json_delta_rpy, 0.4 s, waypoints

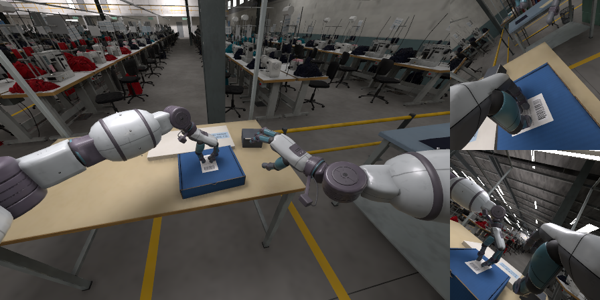R 607 -230 223, 68 30 -66, 60 28 75, 80, tips 21 8 153, 30 108 155, 6 108 154. L 758 -39 88, -1 9 -100, -18 98 9, 14, tips 21 -41 153, 30 -76 155, 6 -75 154. Base. Camera 220 -17 581, 76 -15 -63, -20 -98 0

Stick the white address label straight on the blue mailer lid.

{"right": {"position": {"x": -0.1, "y": 0.0, "z": -0.1}, "thumb": {"thumb_x": 0.0, "thumb_y": -0.2, "thumb_z": 0.0}, "index": {"index_x": 0.0, "index_y": 0.2, "index_z": 0.0}, "middle": {"middle_x": 0.0, "middle_y": 0.2, "middle_z": 0.0}}, "left": {"position": {"x": 19.8, "y": 1.5, "z": 1.4}, "rotation": {"roll": 0.2, "pitch": 0.6, "yaw": 0.0}, "thumb": {"thumb_x": 0.4, "thumb_y": 0.4, "thumb_z": 0.3}, "index": {"index_x": 0.0, "index_y": 0.3, "index_z": -0.1}, "middle": {"middle_x": 0.0, "middle_y": 0.1, "middle_z": 0.2}}, "base": {"forward": 0.1, "left": 0.0, "turn_left": 0.0}}
